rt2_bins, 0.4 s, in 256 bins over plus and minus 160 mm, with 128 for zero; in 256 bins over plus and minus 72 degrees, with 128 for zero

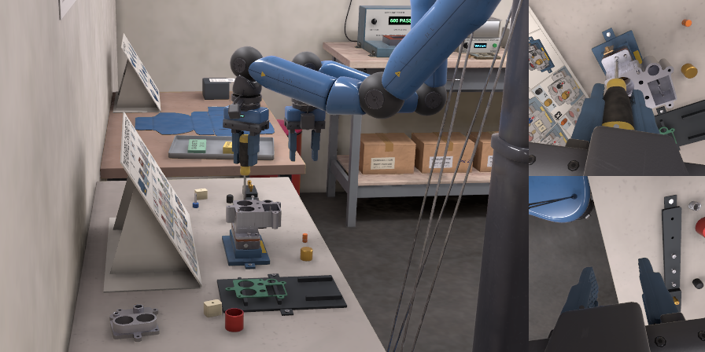R 360 -215 177, 0 0 -100, 100 0 0, 46. L 523 -81 210, 0 0 -100, -82 57 0, 28. Base. Camera 749 1764 746, -14 -94 -30, -99 14 2

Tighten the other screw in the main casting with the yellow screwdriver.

0 128 128 128 128 128 128 131 121 132 142 123 123 155 255 128 128 128
